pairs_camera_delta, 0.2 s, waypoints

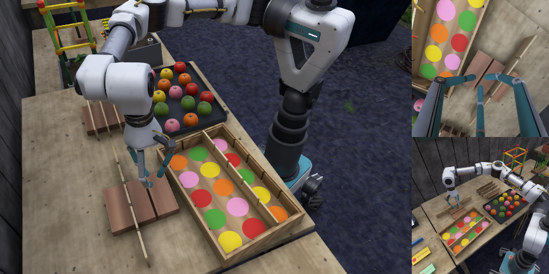R -139 103 777, 0 70 72, -91 30 -29, 25, tips 0 -19 199, 16 9 199, -16 10 200. Base. Camera 736, 1 -70 -71

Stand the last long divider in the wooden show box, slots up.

position x=-62 y=+15 z=-7 rotation rx=-0.5 ry=+0.4 rz=+1.0 grip=-1 thumb thumb_x=+0 thumb_y=-1 thumb_z=+1 index index_x=+0 index_y=+0 index_z=+0 middle middle_x=+0 middle_y=+0 middle_z=+0 | base forward=+0 left=+0 turn_left=+0.0
